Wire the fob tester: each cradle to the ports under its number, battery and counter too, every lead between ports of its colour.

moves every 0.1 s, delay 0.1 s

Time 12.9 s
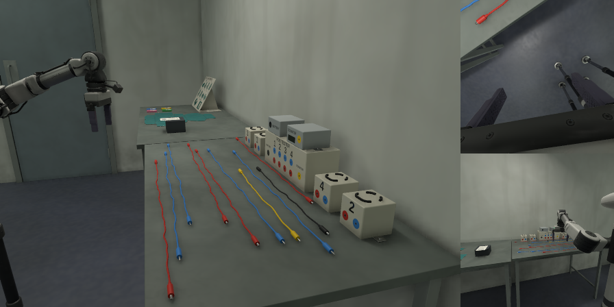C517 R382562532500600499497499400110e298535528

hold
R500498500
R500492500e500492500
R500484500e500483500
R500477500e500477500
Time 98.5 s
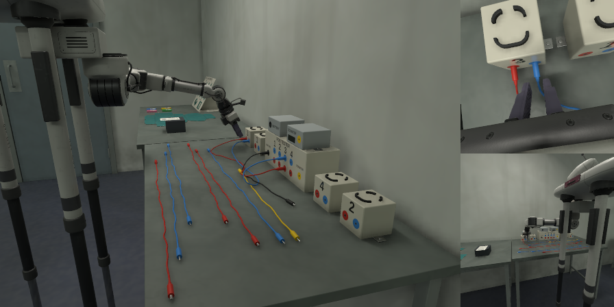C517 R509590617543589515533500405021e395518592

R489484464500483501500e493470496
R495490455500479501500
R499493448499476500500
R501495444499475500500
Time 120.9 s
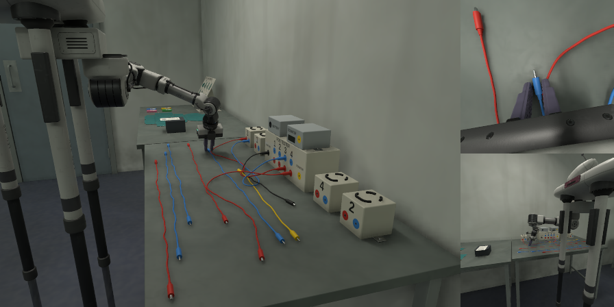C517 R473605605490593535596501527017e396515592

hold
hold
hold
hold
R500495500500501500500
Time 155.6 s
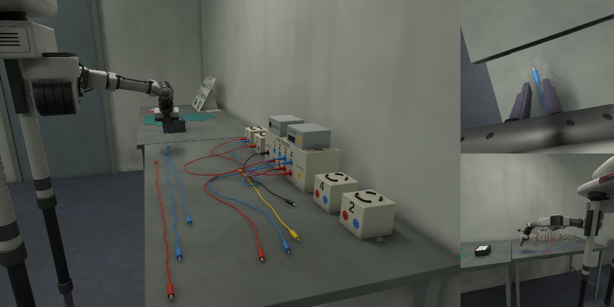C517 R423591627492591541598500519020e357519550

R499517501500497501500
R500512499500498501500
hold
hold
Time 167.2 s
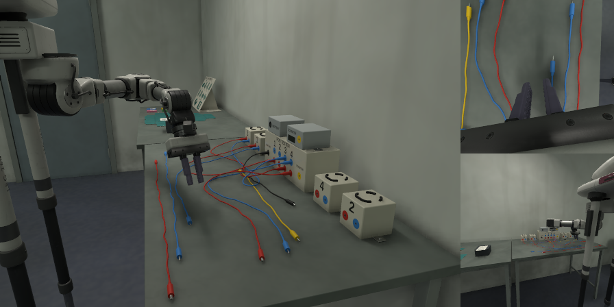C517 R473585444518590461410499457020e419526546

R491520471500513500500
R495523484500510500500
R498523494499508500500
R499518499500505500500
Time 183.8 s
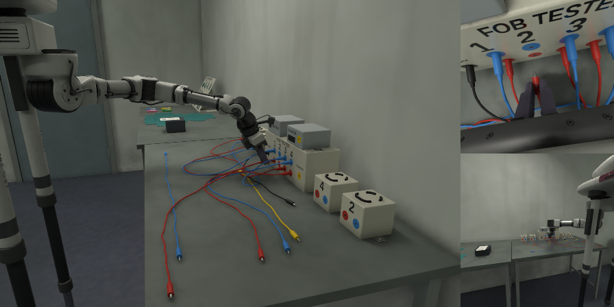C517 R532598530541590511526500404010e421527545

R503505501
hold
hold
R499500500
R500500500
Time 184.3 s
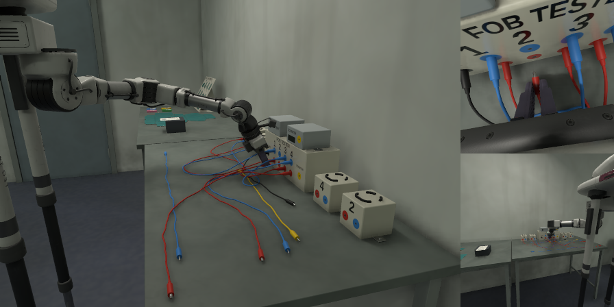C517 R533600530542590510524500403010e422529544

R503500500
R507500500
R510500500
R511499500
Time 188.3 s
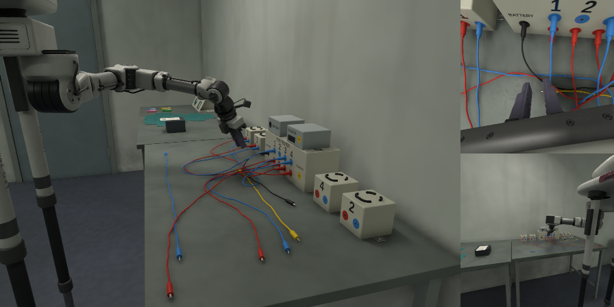C517 R504583543534591526561500420020e398516552

R447497533500480500500
R448497533500481501500e457494502
R448498534500481501500e460491499
R447499533500480501500
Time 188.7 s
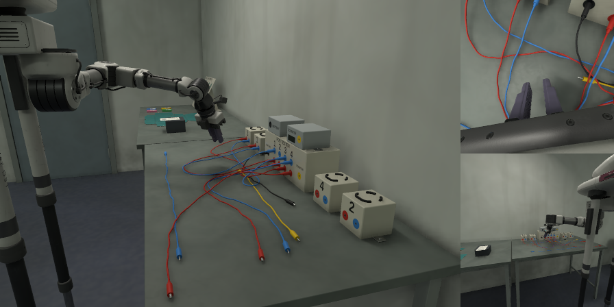C517 R485582556526590534579500438020e384514554

R447501533500480500500
R448502533500481500500e461497494
R447503533500481501500
R447503533500480501500
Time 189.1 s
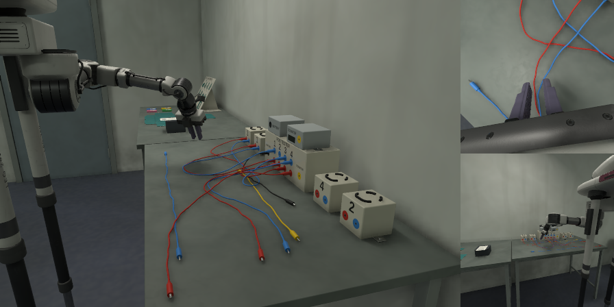C517 R459582572514591540594500467020e362512551

R447504532500480500500e465500490
R448505532500481500500e470500490
R451506530500482500500e473502490
R456509526500482500500e478503491
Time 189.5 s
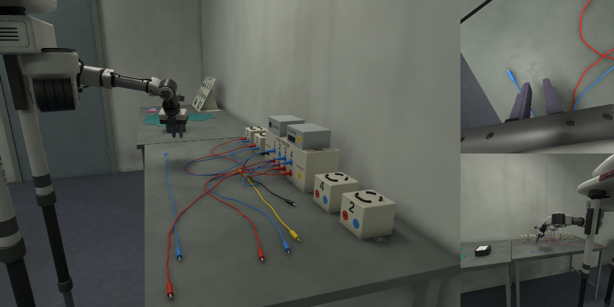C517 R440584584503591542600500492020e351513548

R466515520500484501500
R476520515500486501500
R488523508500490500500
R495523503500492500500
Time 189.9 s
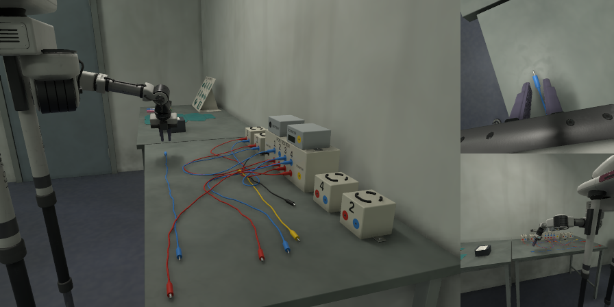C517 R426592592493591541599500516020e345518546

R499518500500495500500
R500512499500497500500
R500505500
hold
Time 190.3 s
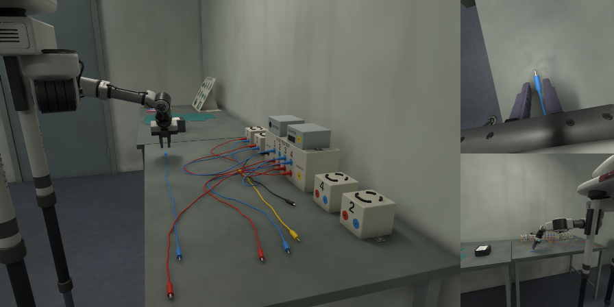C517 R426598592491591541598500521020e346521546

hold
hold
R500504500e502499501
R500508501500499500500e503499502
R499512501
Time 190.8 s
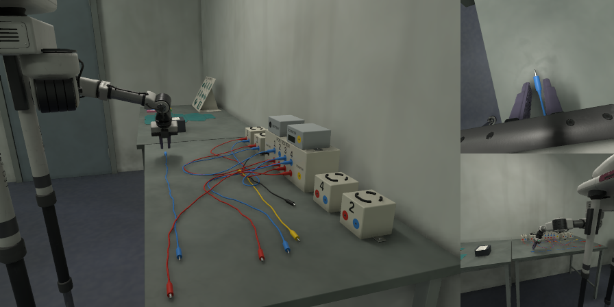C517 R426599593490591541598500522020e347521547

R499515501
R499514501
R499512501
R500509500
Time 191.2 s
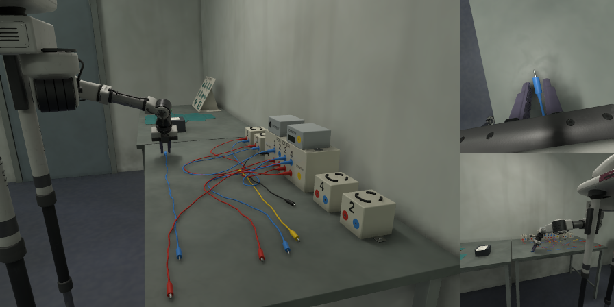C517 R425605593490591541598500522020e347524547

R500505500
hold
R500501500500500500480
hold
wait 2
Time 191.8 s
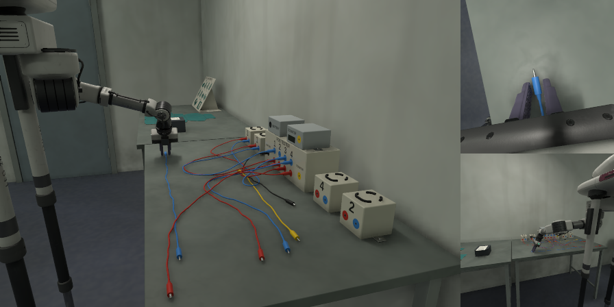C517 R425606593491591541598500522020e347525547

hold
hold
hold
hold
R500496500
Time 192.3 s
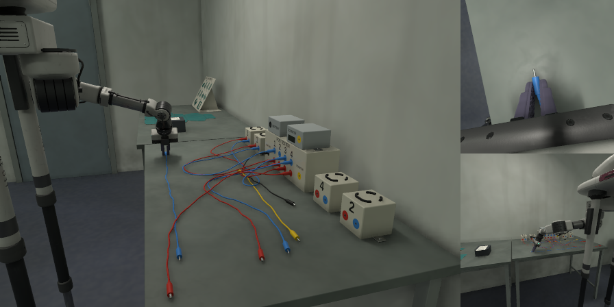C517 R425606593491591541598500522010e347525547

R500489500500501500500
R500478501500503500500
R500470500500504500500
R504465497500506500500e497476498
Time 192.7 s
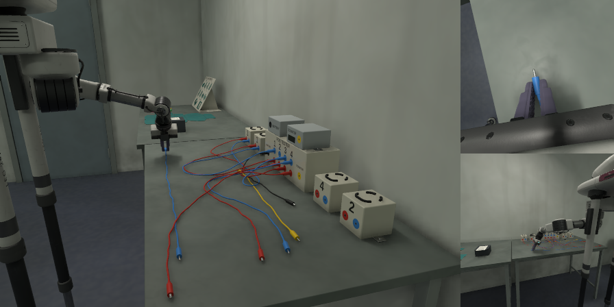C517 R425600593492591541598500519010e346523546

R511464493500508500500
R522469487500511500500
R532477481500514500500
R543486474500518501500
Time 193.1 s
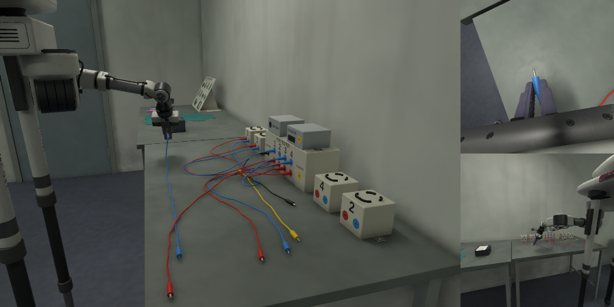C517 R432586589498591542600500505010e346514546

R551492469500520500500e527495510
R555495467500520500500e533496511
R556495466500521500500e536497510
R557495465500521500500e537500509
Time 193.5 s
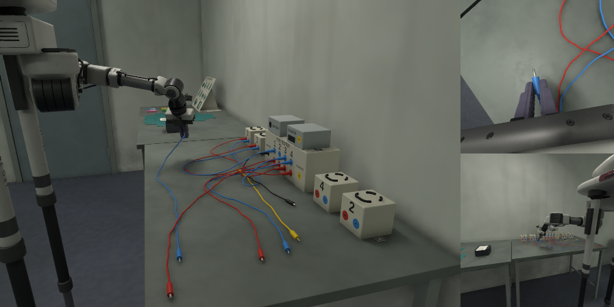C517 R457582574511591541596501472010e361512551

R556495465500521499500e537503508
R555497465499521499500e539503506
R555500465500521500500e542502504
R556502465500521500500e544505502
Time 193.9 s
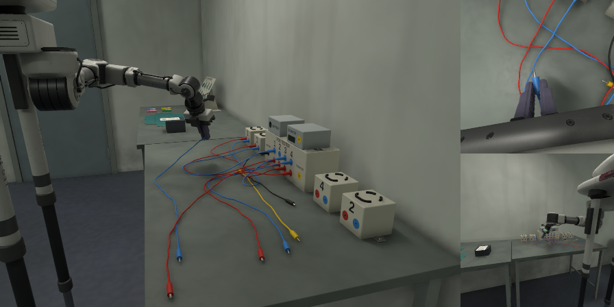C517 R480581558523591535583501444010e379513553

R556501465500521500500e544505500
R555502465500521499500e546507497
R555503465500521499500e544507495
R555503466500520499500e545506492
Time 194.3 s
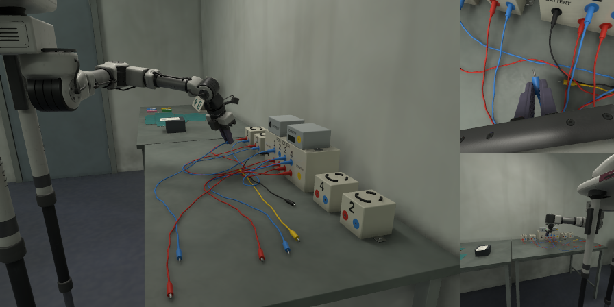C517 R504582543533591526561501421010e399515552

R553504468500520500500
R548507473500519500500
R543511480499517499500
R534514489499514499500
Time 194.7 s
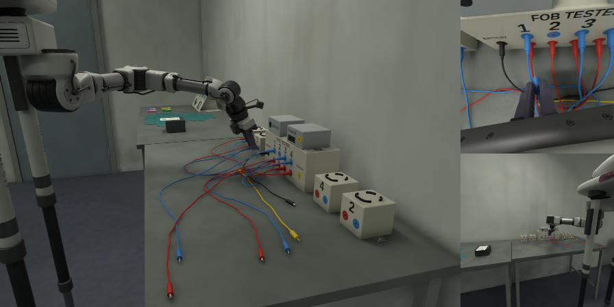C517 R523584532538591517540500408010e413518549

R525514497500511499500e517509493
R515512501500508499500
R509508501500505500500
R504504501
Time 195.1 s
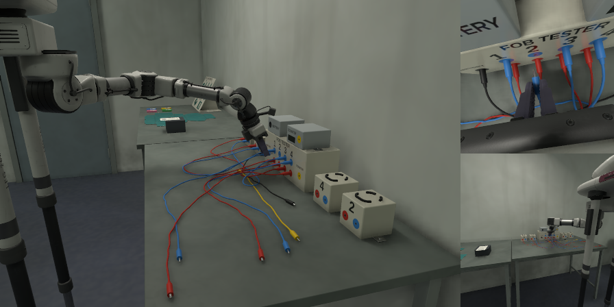C517 R533590530541591510525500403010e422523545

hold
hold
R503500500
R506500500
R509500499
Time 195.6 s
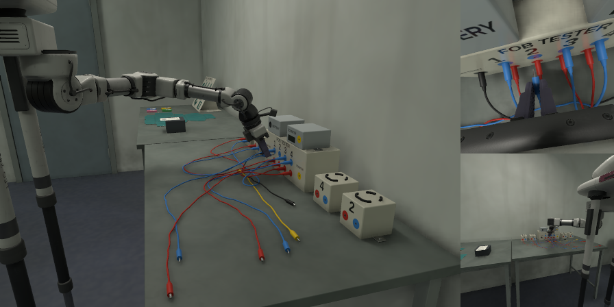C517 R534590530541591510525500403010e422524544

R510499500
R510499501
R509499502
R508500502
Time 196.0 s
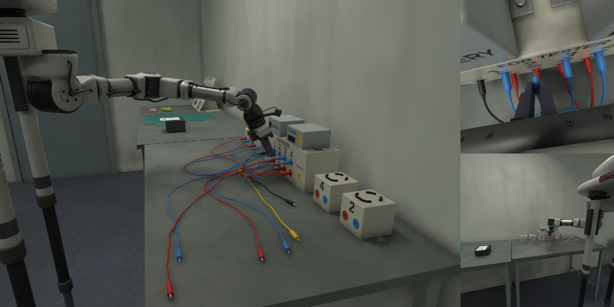C517 R538590530541591510525500403010e426524543

R509500503
R509500504
R510500504
R510500504501499498500
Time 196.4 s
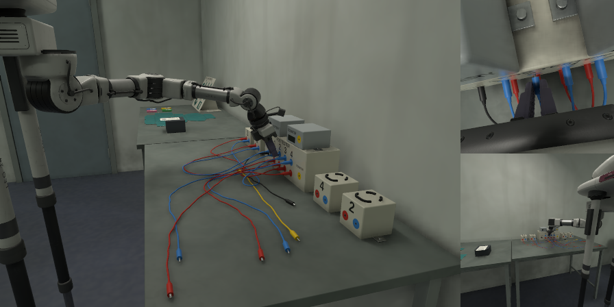C517 R541590531540591510524500403010e429525541

R508500503
hold
hold
R503500502
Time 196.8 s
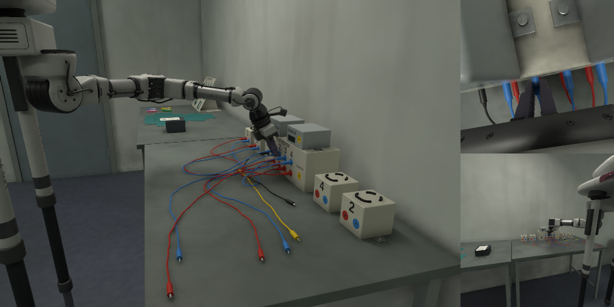C517 R542590531540591510525500403010e430525540

R499500501e496497503
hold
hold
hold
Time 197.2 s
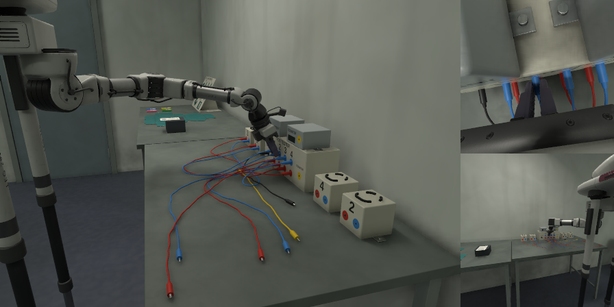C517 R542590531542590511525500403010e429525541

R499500500500500500510
hold
hold
hold
hold
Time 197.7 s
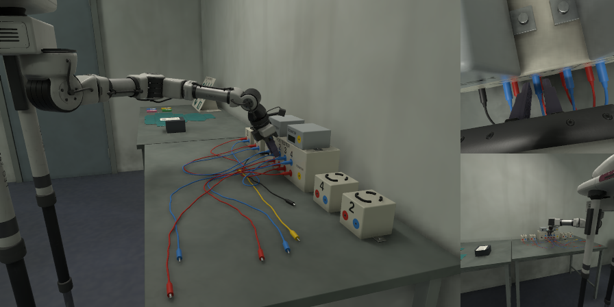C517 R541590531542590511525500403020e429525541

hold
R497497499500501500500
R492492498
R486485497500502500500
R482480494500504500500
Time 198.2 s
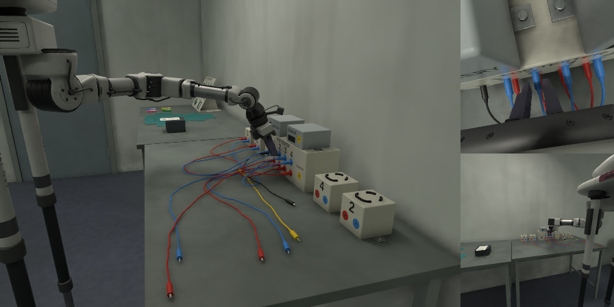C517 R538587530542590510523500403020e426523543

R479478489500506500500e481486509
R478479482500509501500e482484508
R482483473500513501500
R487489464500517500500
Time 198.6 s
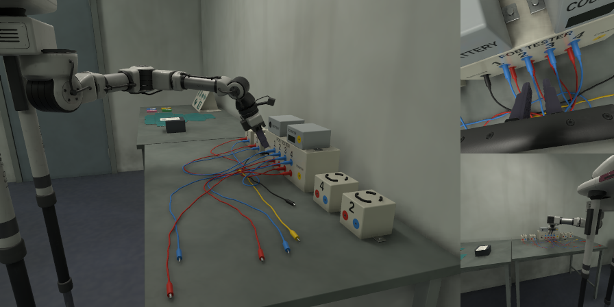C517 R529578523542590505510500401020e418517546

R493495455500521500500
R497499449499523501500e507501497
R500502447499524501500e514503494
R503504448500525500500e518507492
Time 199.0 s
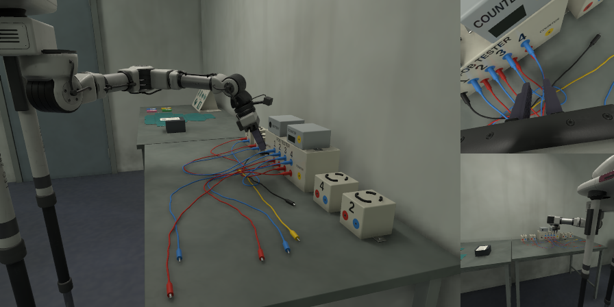C517 R527577502541591490477500403020e421518545

R509506449500525500500e525510488
R515508450500525501500e531510483
R521510452500525501500e537513477
R525512454499524500500e537516474
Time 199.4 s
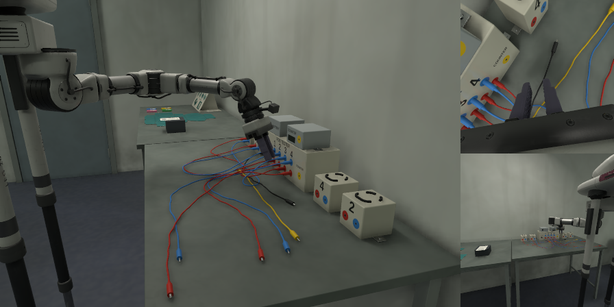C517 R532580483535591478447500415020e429521541

R525514458499523500500e535515472
R522517463500521500500e531515472
R517520471500518499500e524515476
R511523480500515499500
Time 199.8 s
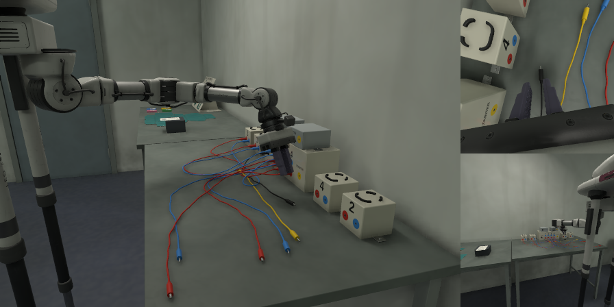C517 R542588464525591466420499440020e447529526

R506524490500511500500
R502523497500507500500
R500518500500504500500
R499512500500502500500
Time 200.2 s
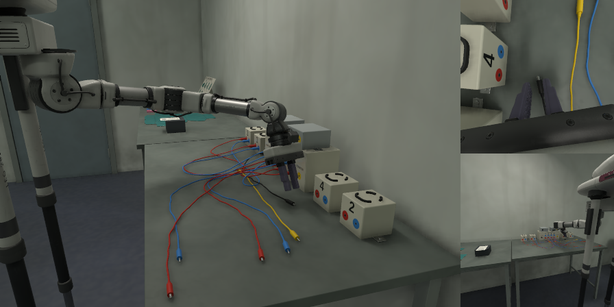C517 R543596462520591463414499450020e450535522

R500506500500501500500
hold
hold
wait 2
R499503501500499499500
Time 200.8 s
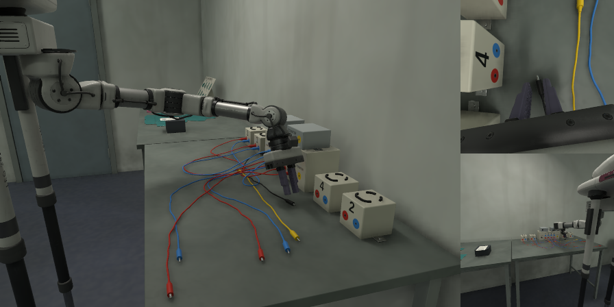C517 R544598462520591463413499451020e450537521

R498507501500498499500
R497511502500497500500
R498514503500496501500e496504502
R498514503e498503501
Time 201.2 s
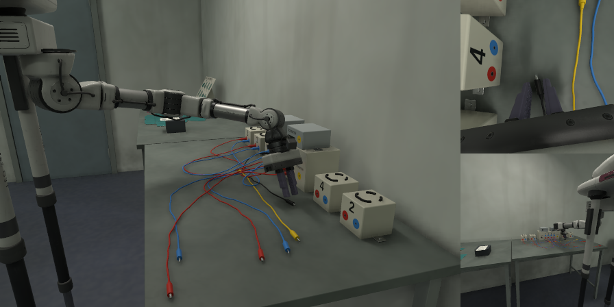C517 R543602462522591463415499448020e449538522

R499512501500499500500e499504500
R500509500e498504500
R500506500
hold
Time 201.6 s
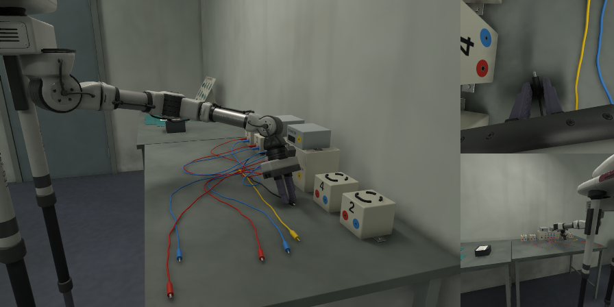C517 R542606463522591464416499447020e448540522

hold
R500502500500500500480
hold
hold
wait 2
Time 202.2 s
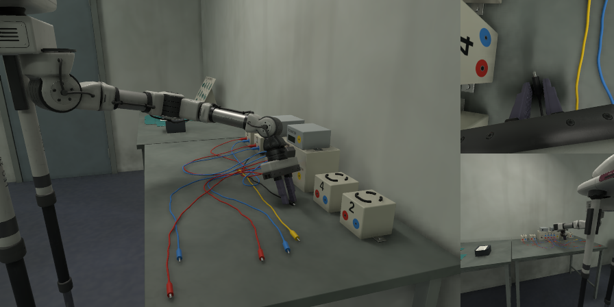C517 R542606463523590464416500447018e448540523

hold
hold
hold
R500497500
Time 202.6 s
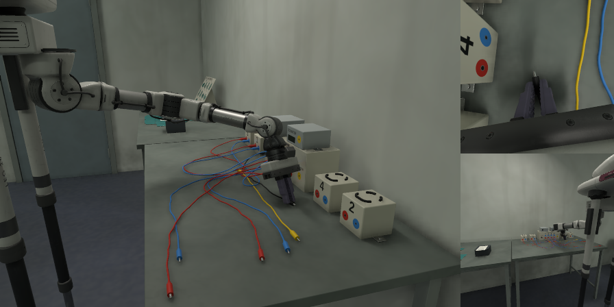C517 R542606463523590464416500446011e448540523

R500491500500499501500
R500479500500498500500
R500471500500497500500
R499464503500495500500e498480507
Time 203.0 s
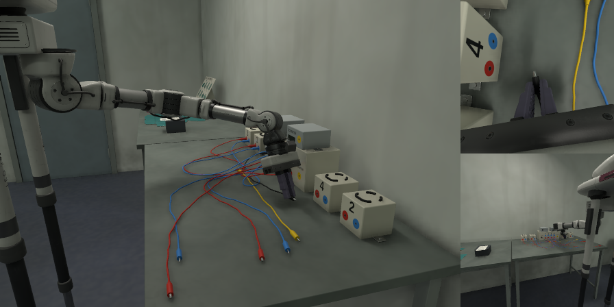C517 R542599463523591464417499444011e448536524

R497462508500494500500e494475511
R492464518500491500500
R487468527500488500500
R482473539500485500500
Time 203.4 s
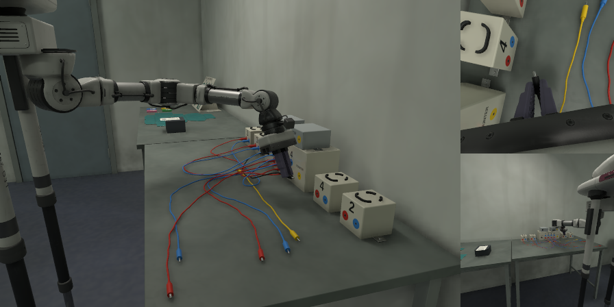C517 R540585468527591467424500435011e445529528

R478477547500483500500
R475479551500481500500e461482528
R475480552500481501500e461479524
R477481554500481501500e462482520
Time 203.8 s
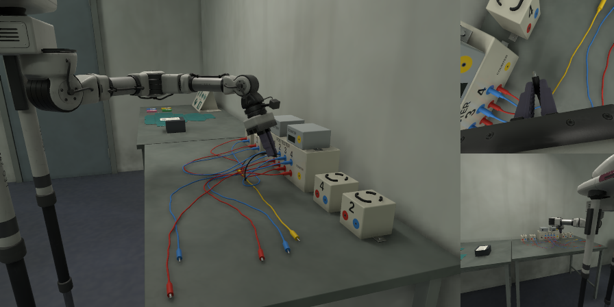C517 R529574491536591477446500416011e426520543

R480482555500481500500e463486517
R484484556500480500500e468489513
R488485558500480500500e472490510
R492488560500480500500e477490507
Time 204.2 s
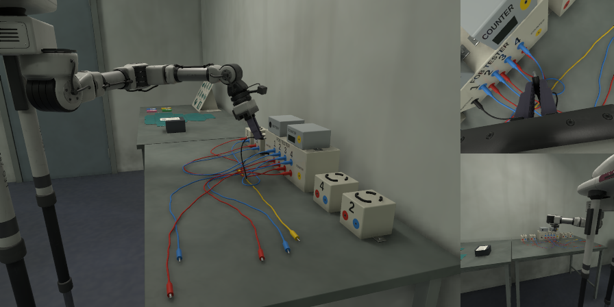C517 R523567512540590487470499405011e415516548

R495489561500480500500e484490504
R496490560501480501500e487493503
R497491557501481500500e491495502
R502496549500482500500e498496500
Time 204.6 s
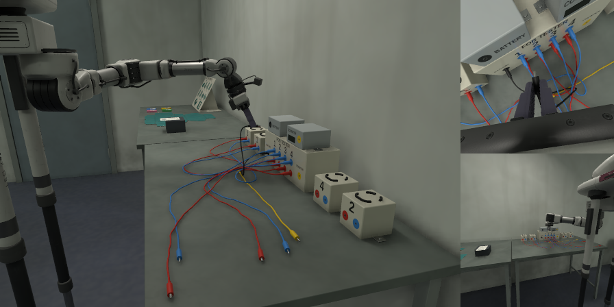C517 R521562541542591501502500400011e406512550

R507503539500484500500e505499498
R512508526501488500500e512500496
R513512515501491500500
R511510507500494500500
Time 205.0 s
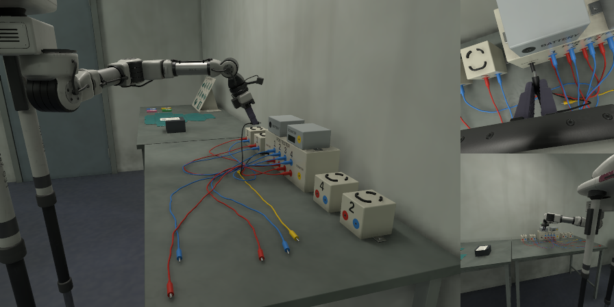C517 R524565553541591508520500402011e409512549

R507508504500496500500
R504504501
hold
R500500500
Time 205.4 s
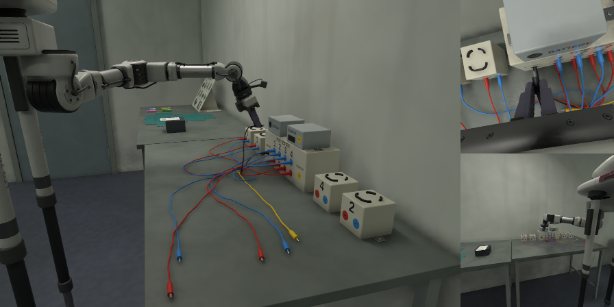C517 R527567554541591510525500403011e413513548

hold
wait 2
R503499499
R506498499
R510498499
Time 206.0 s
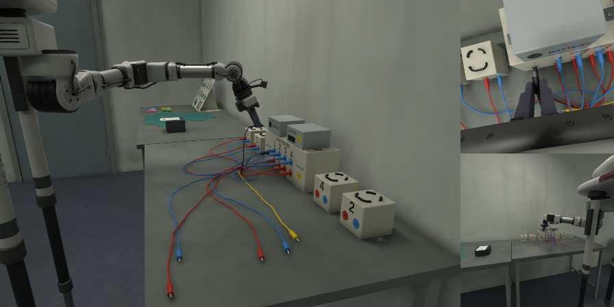C517 R528567555541591510525500403011e413513548

R512498500
R511499500
R509500502
R508500502
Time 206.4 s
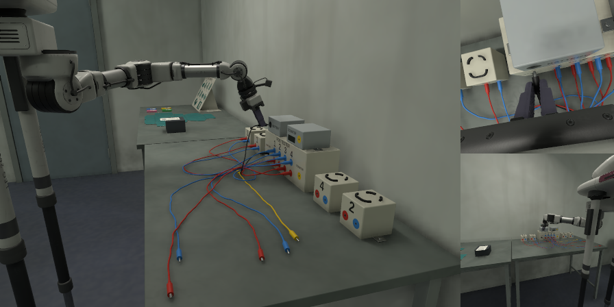C517 R533566554541591510525500403011e419514546

R507500502
R508500502
R509500503
R509500503
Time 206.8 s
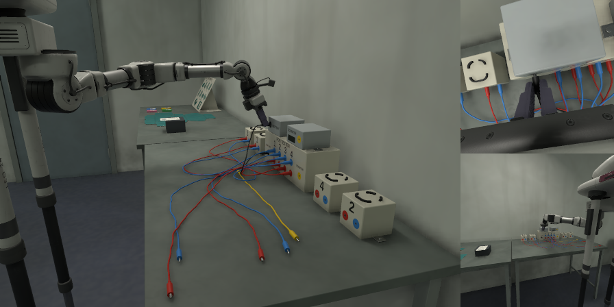C517 R535566555540591510525500403011e422514545

R507500503
R507500503
hold
hold
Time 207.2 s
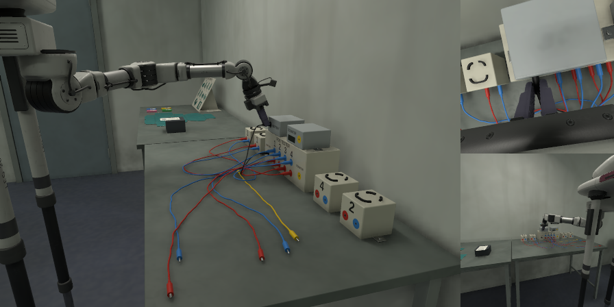C517 R536566555539591510525500403011e422514544

R503500501e499495501
R499500500
hold
R499500500
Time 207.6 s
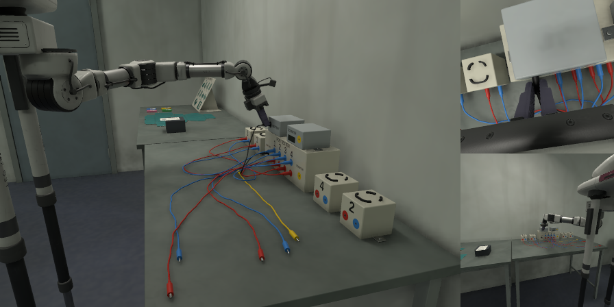C517 R536566555541591510525500403011e421513545

R499500500500500501500
hold
hold
R499500500500500500510
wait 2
